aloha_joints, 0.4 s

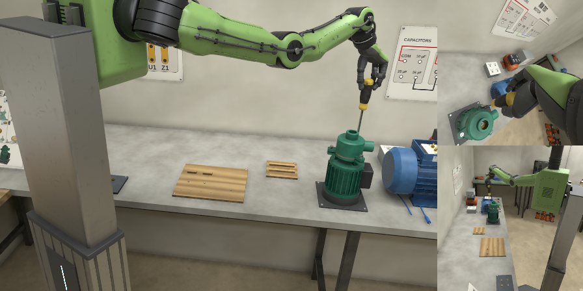R joints 66 24 40 -78 4, 696 -447 386, -16 -7 -98, 89 -44 -12, 34, tips 15 22 125, 24 71 126, 6 71 126, -10 40 65. Torso joints 924. Base. Camera -530 -760 767, 72 52 -46, 60 -80 2
[1.146, 0.414, 0.696, -1.356, 0.070, 0.35, 0.015, 0.022, 0.125, 0.024, 0.071, 0.126, 0.006, 0.071, 0.126, -0.010, 0.040, 0.065, 0.924, 0.000, 0.000, 0.000]

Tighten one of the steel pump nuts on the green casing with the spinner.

[0.910, 0.392, 1.084, -1.298, -0.574, 0.36, 0.015, 0.021, 0.125, 0.024, 0.070, 0.125, 0.006, 0.071, 0.126, -0.010, 0.040, 0.065, 0.924, 0.000, 0.000, 0.000]
